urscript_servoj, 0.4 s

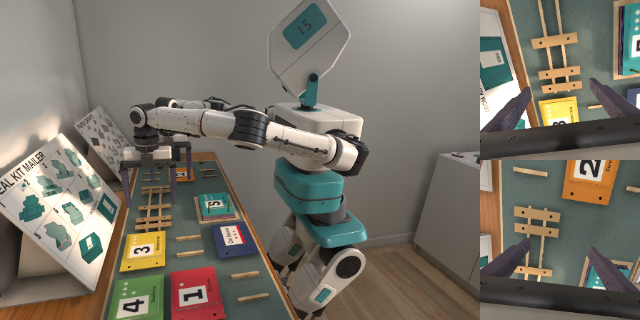R joints 95 18 -83 72 -87 100 -37, 535 -89 83, -1 0 -100, -100 -3 1, 117. L joints 109 10 -110 53 -66 88 131, 590 103 92, 0 0 -100, -100 -3 0, 117. Torso joints 305. Base. Camera 503 885 505, -21 -91 -35, -98 21 3
servoj([1.6619, 0.3166, -1.4468, 1.2578, -1.5257, 1.7452, -0.6476]) # right
rq_move(22) # right
servoj([1.8940, 0.1783, -1.9214, 0.9240, -1.1490, 1.5399, 2.2806]) # left
rq_move(22) # left
set_torso([0.305])
set_base([0.000, 0.000, 0.0000])

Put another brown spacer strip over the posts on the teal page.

servoj([1.6371, 0.2922, -1.4767, 0.9880, -1.5810, 1.7011, -0.9008]) # right
servoj([1.8522, 0.1464, -1.9292, 0.9139, -1.1628, 1.5006, 2.3007]) # left
set_base([0.000, 0.000, -0.0002])
